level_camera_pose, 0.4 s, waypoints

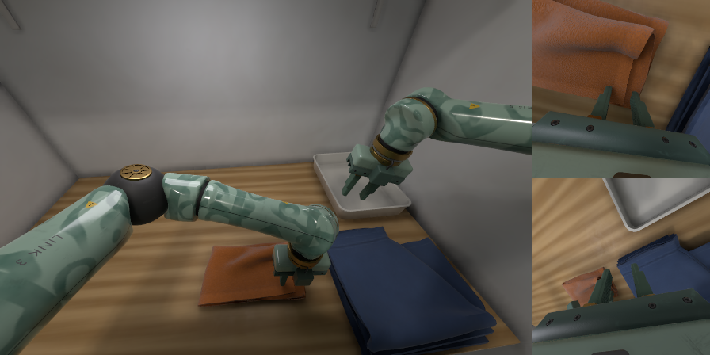R 221 337 342, -17 98 12, 97 18 -15, 35. L 62 492 197, -10 99 -1, 99 10 6, 34. Base. Head 0 40. Camera 1311, 0 65 76, 100 0 0
R555584336483598512597518485035 L515623299490599499599510506034 B500500500 E500500

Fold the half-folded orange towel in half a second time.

L515626299490599499599510506034 E499500
